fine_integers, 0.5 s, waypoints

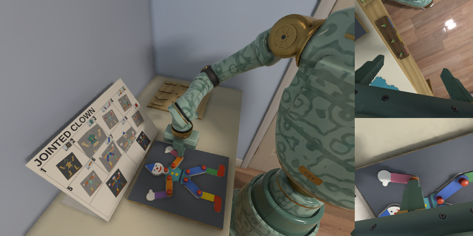R 374 -310 51, 0 -1 -100, -62 78 0, 0. L 412 119 177, 0 0 -100, 0 100 0, 110. Base. Camera 596 7 603, -39 -61 -69, -85 53 1
37430,-30996,5115,10291,-29648,72,0,41211,11922,17728,2,-31408,1,11000,0,0,0

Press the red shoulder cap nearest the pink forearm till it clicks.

41870,-29025,5428,10260,-29673,108,0,41180,11921,17755,-3,-31413,1,11000,-5,11,-1
